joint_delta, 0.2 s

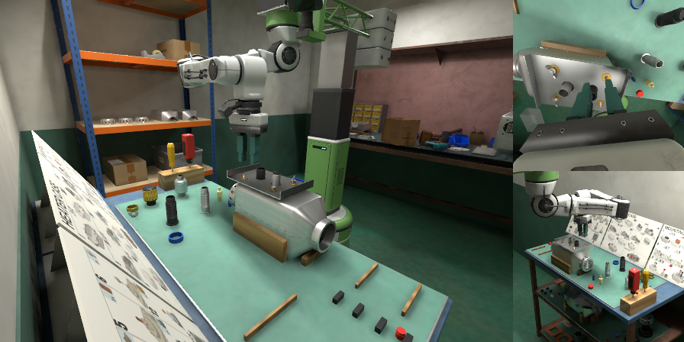R joints 22 79 -94 102 -102 89 61, 707 228 234, 0 0 -100, 34 -94 0, 26. Torso joints 507. Base. Camera 1143 732 407, -65 -70 -30, -74 68 2

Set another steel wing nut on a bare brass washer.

R514500498505500499499500 B500500500
